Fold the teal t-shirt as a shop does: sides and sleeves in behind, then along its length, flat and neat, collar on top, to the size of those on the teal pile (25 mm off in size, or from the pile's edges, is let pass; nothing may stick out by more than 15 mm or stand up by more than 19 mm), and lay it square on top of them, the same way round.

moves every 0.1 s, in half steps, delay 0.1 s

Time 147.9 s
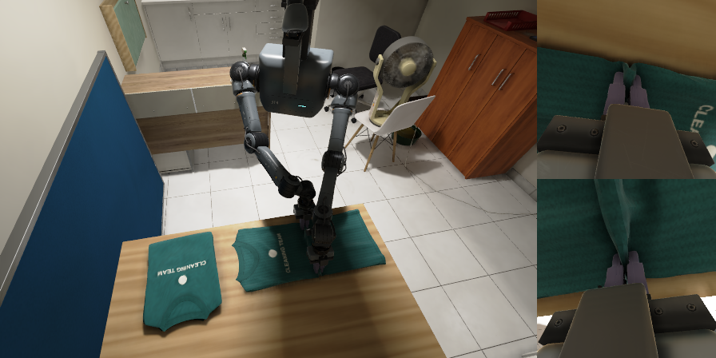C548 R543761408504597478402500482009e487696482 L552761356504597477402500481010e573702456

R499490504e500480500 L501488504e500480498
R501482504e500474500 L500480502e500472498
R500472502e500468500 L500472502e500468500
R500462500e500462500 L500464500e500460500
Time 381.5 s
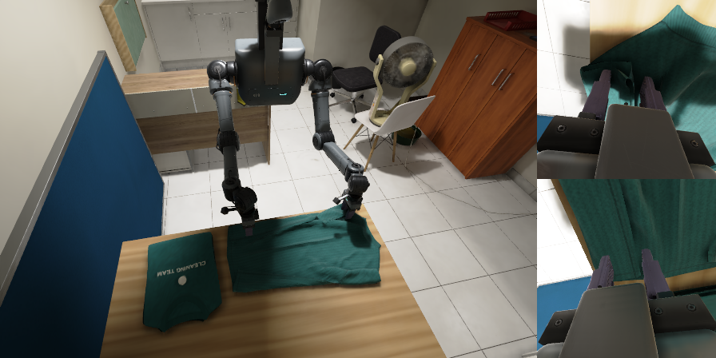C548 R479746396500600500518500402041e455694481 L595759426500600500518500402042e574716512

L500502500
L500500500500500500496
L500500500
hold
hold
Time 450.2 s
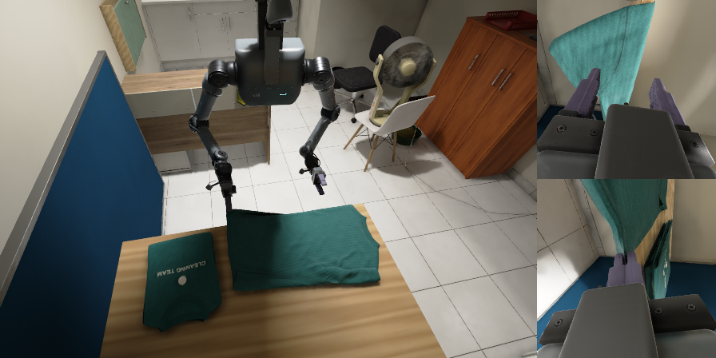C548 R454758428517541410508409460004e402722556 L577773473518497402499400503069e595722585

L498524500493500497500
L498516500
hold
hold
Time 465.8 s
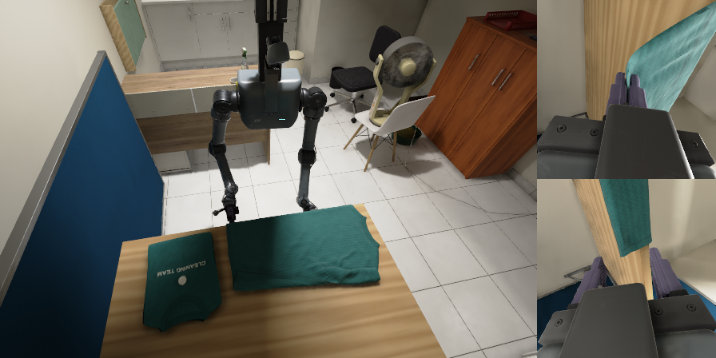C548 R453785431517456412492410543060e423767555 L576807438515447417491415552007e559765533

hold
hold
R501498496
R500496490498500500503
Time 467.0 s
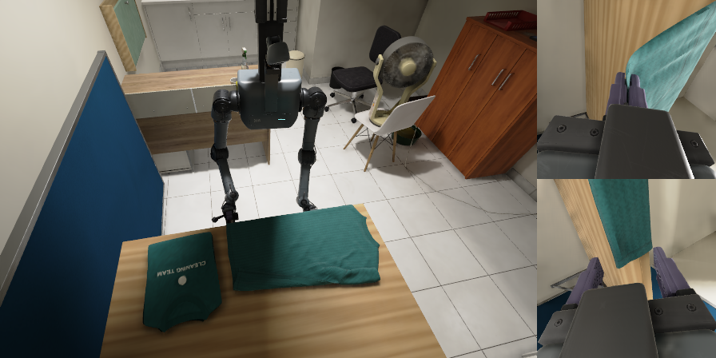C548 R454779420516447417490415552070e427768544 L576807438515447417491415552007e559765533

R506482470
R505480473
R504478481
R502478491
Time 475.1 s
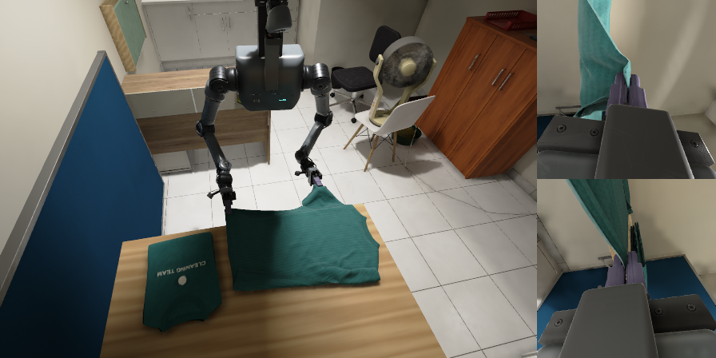C548 R453761426518503402501400497006e409733559 L570759468518473405495404527007e588732586

Re515466493 L500466500e498462498
Re515466493 L500468500e497462496
R498500500e513470491 L500470500e498466498
Re511476494 L500476500e498472500
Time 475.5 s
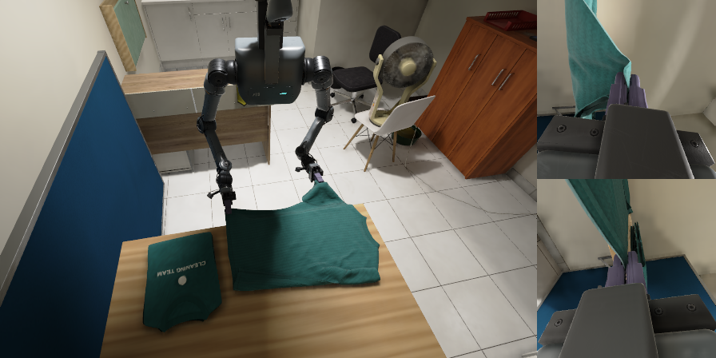C548 R453761426518503402501400497006e413725557 L570751468518473405495404527007e587723585

Re509482494 L500480500e500478500
Re505486495 L500482500e500484500
R500498500 L500486500e500488502
R500498500 L500492500e500492502
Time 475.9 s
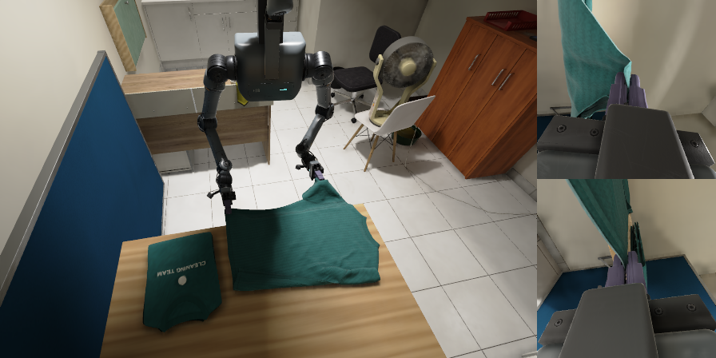C548 R452761426518503402501400497006e414720556 L570747468518473405495404527007e587718585

hold
hold
hold
hold
hold
hold
R500500500
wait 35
R500498500502500500500 L500494500
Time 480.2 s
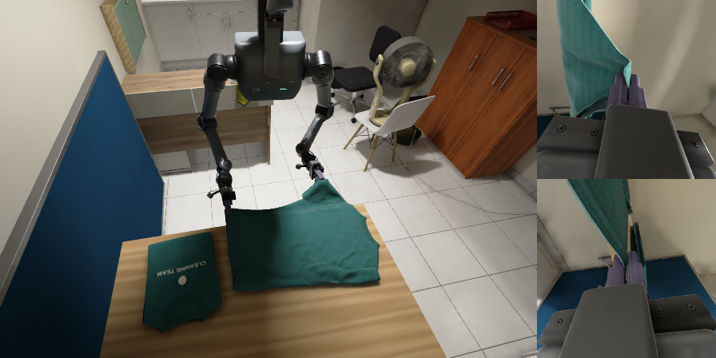C548 R452761426518504402501400497006e415720556 L570746468518473405495404527007e587717586

R500496500 L500488500502500502500
R500492500504500501500 L500482498506500501500
R500490500509500502500 L500476498506502501500
R502486498511500502500 L501468496509502502500
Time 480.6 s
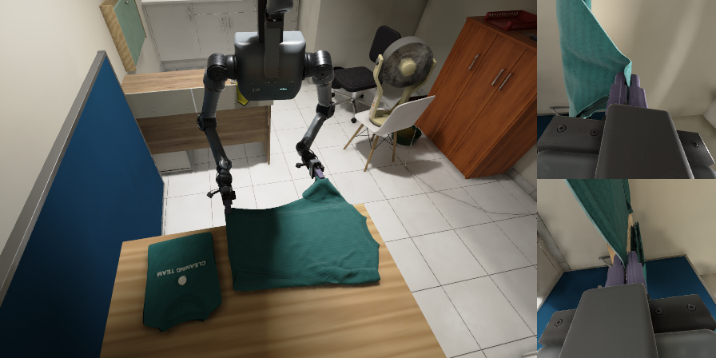C548 R452760426518506402501400495006e414719556 L570744468518475405495403525007e589716587

R501484496513500503500 L503460493511500502500
R501480494517500503500 L504452489513500502500
R500478492519500502500 L503450483515500503500
R502476491519500504500 L502452481515500505500
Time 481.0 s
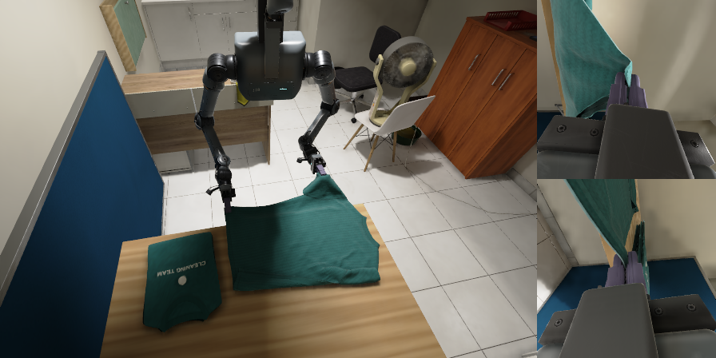C548 R453756425518516403503401484006e410718557 L571735466518483403497401517007e596713589

R502476489519500504500 L503452477517500505500e531488494
R503476485519500504500 L506452470519500504500
R504474481519498504500 L508454462521500504500
R504476479519498504500 L509458455521502504500
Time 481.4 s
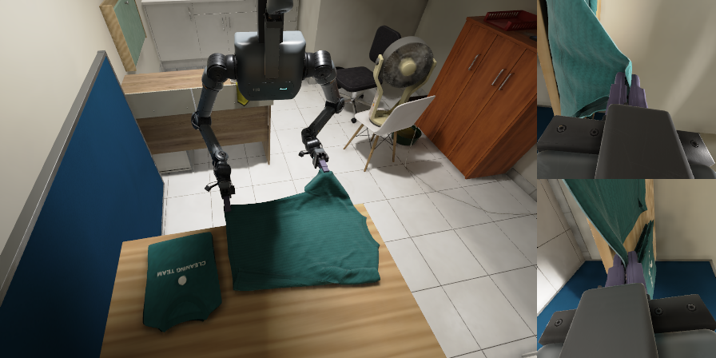C548 R453751423517531406505405470006e407717554 L571725461518497402500400503007e602710588

R503478477519500502500 L508462451521502504500
R505480476519500502500 L510468449523500503500
R505484476519500504500 L512472447523500503500
R503488475519500504500 L511478443526500505500
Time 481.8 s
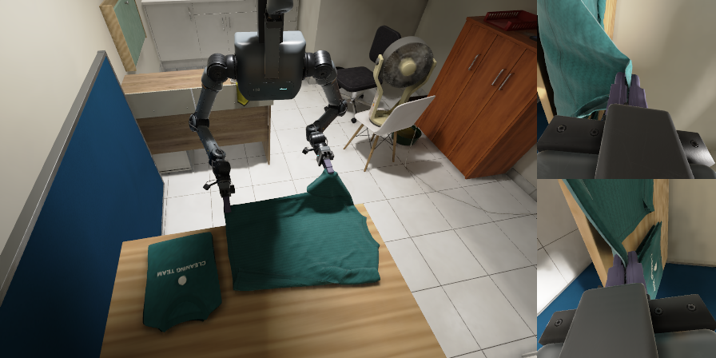C548 R454746418517545412508411456006e405716547 L573716450518514403502401486007e604712579

R505490473521500504500 L512482438530500506500e507510423
R506490468522500506500 L512482436530500506500e509504414
R508490468522500506500 L513484434530500506500
R506494470521500504500 L513490434530500506500
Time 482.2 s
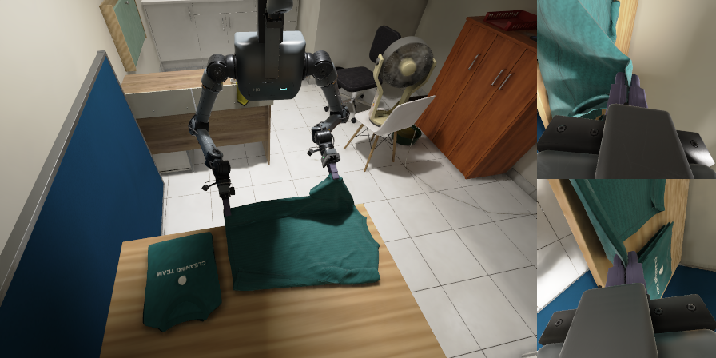C548 R455744412515558420511419443006e407716537 L576712437517535408506406466007e605714563

R504498471523500503500 L513494436530500506500
R505500473523500503500 L514500438530500506500
R503500473521500504500 L512506440532500506500
R503504475521500504500 L509514443530500506500
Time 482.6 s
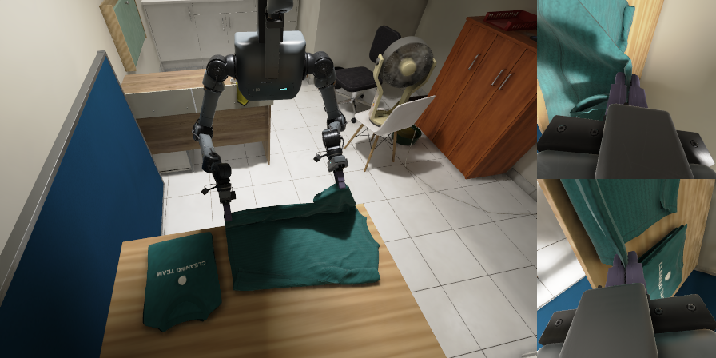C548 R456743405513571431513430430006e415716524 L579710422515555418510417445007e594718546

R505506476522500506500 L509518443528502507500
R506508478519500504500 L510518449526502505500
R505508483515500503500 L507518456523500503500
R502508487513500503500 L505518466519500502500
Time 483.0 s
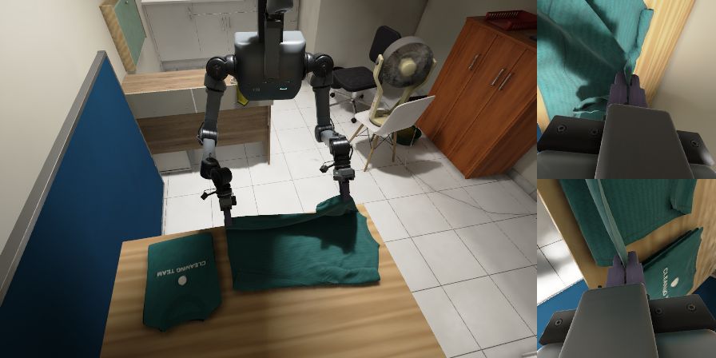C548 R457744400511582443515442420006e425714513 L581714409512573432513431429007e577717527

R502508491511500502500 L503514475513500503500
R503506493508500500500 L503512483509500502500
R501504496504500501500 L504508489506500501500
R500500498502500502500
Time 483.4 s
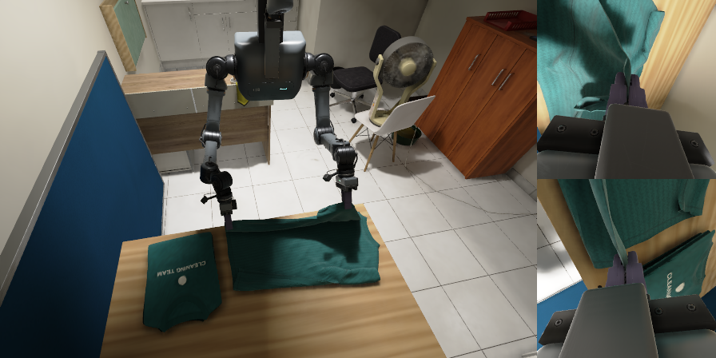C548 R458746397510586450515449415006e429711507 L582717403510580441514440421007e574712517

hold
hold
L500500500
hold
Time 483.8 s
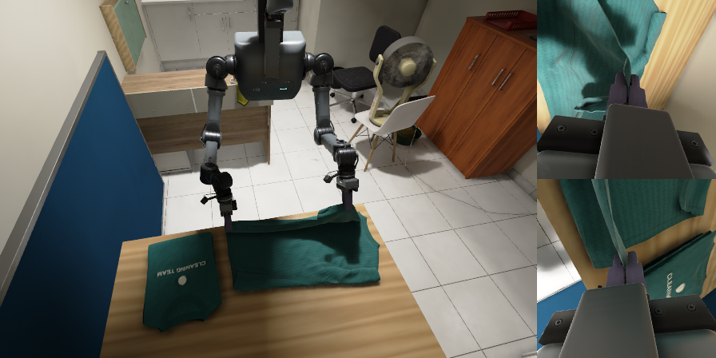C548 R458746397509587451516450415006e429711506 L582717403510581442514441421007e574712516

hold
R500500502 L500500502 B501500500
R503502504 L503500505 B502500499
R504500507 L504500511502498500500 B504501497
R504500511500498500500 L504500518 B507501496
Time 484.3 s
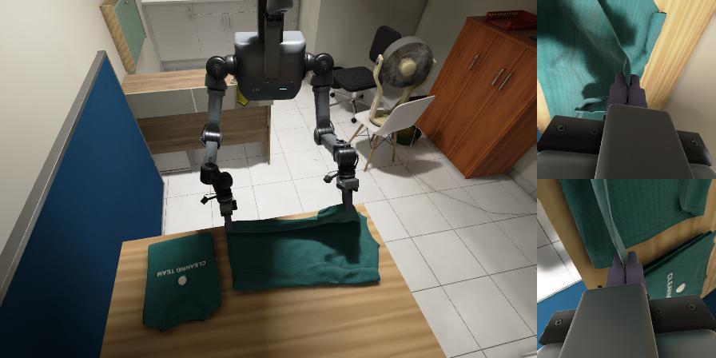C548 R458746397509587451516450415006e429711506 L582717403510581442514441421007e574712516

R509500513 L506500521500498500500 B509501496
R509498513500498500500 L509500523 B510502495
R510500518500496500500 L510500529500498500500 B511502493
R511502522 L511500534500496500500 B513502493
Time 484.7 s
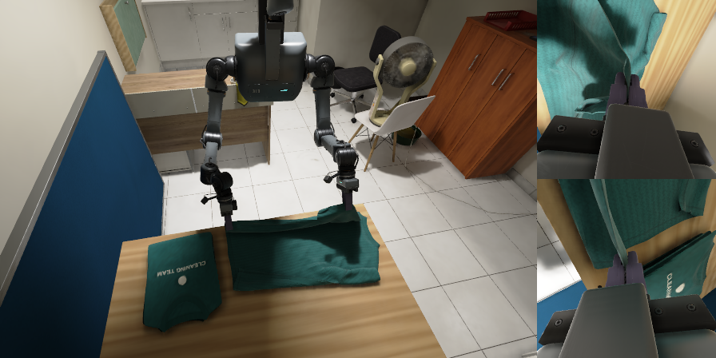C548 R458746397509587451516450415006e430713506 L582718403510581442514441420007e574714515

R511500522500498500500 L510500537500496500500 B514502493
R511500522500496500500 L512498536500496500500 B514502492
R513500524e515512522 L512500538 B515502491
R511500526500496500500 L510502539500498500500 B515502491
